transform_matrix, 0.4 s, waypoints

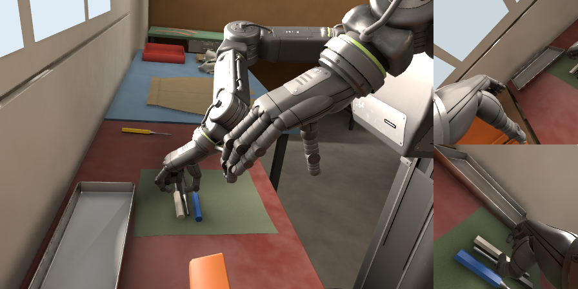R 530 22 30, -1 -1 -100, 100 1 -1, 14, tips 14 21 90, 14 59 92, 6 37 56, -9 35 49, -19 34 44. L 441 300 253, 0 0 -100, -100 0 0, 81, tips 13 10 103, 18 -89 104, 3 -90 105, -11 -90 102, -24 -88 86. Base. Camera 560 612 425, -15 -89 -42, -99 12 10
right matrix: -0.008 1.000 -0.006 0.530 1.000 0.008 -0.005 0.022 -0.005 -0.006 -1.000 0.030; gripper: 0.014; thumb: 0.014 0.021 0.090; index: 0.014 0.059 0.092; middle: 0.006 0.037 0.056; ring: -0.009 0.035 0.049; little: -0.019 0.034 0.044
left matrix: 0.000 -1.000 -0.002 0.441 -1.000 0.000 -0.002 0.300 0.002 0.002 -1.000 0.253; gripper: 0.081; thumb: 0.013 0.010 0.103; index: 0.018 -0.089 0.104; middle: 0.003 -0.090 0.105; ring: -0.011 -0.090 0.102; little: -0.024 -0.088 0.086
base: 0.000 0.000 0.000

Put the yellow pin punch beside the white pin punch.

right matrix: -0.442 0.889 0.116 0.567 0.887 0.452 -0.087 -0.097 -0.130 0.064 -0.989 0.058; gripper: 0.023; thumb: 0.013 0.015 0.090; index: 0.014 0.064 0.092; middle: 0.005 0.037 0.062; ring: -0.009 0.035 0.054; little: -0.018 0.033 0.048
left matrix: 0.000 -1.000 -0.001 0.441 -1.000 0.000 0.000 0.299 0.000 0.001 -1.000 0.254
